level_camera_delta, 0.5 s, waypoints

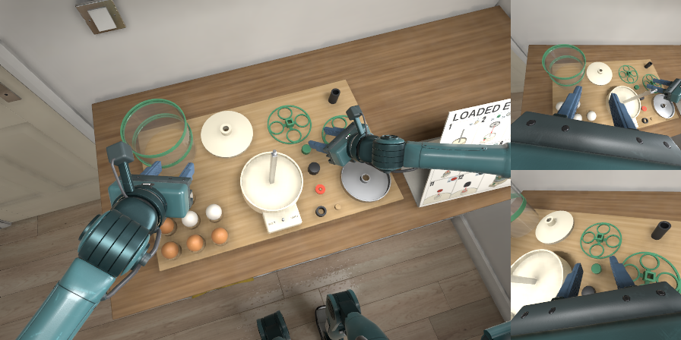R 163 707 364, -50 68 53, 73 1 68, 50. L -159 495 194, 6 70 72, 100 -1 -7, 50. Base. Camera 1682, -2 93 36, 100 2 0

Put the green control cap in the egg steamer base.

R475558509493513494500 L500500500
